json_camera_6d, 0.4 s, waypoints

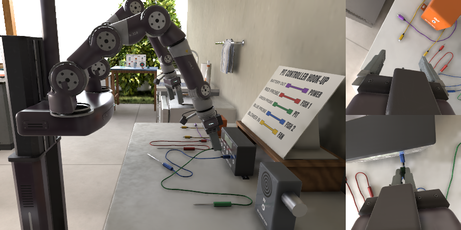R 164 116 960, 32 91 27, 6 26 -96, 13. L 17 -84 1360, 24 89 38, 44 25 -86, 94. Base. Camera 444, 3 -97 -26
{"right": {"position": [0.164, 0.116, 0.960], "rotation": [0.946, -0.322, -0.028, 0.060, 0.261, -0.963], "gripper": 0.013}, "left": {"position": [0.017, -0.084, 1.360], "rotation": [0.864, -0.374, 0.338, 0.444, 0.245, -0.862], "gripper": 0.094}, "base": [0.000, 0.000, 0.000]}

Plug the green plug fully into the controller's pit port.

{"right": {"position": [0.170, 0.130, 0.993], "rotation": [0.947, -0.321, -0.028, 0.061, 0.261, -0.964], "gripper": 0.000}, "left": {"position": [0.018, -0.083, 1.360], "rotation": [0.864, -0.374, 0.338, 0.444, 0.246, -0.862], "gripper": 0.094}, "base": [0.000, 0.000, 0.000]}
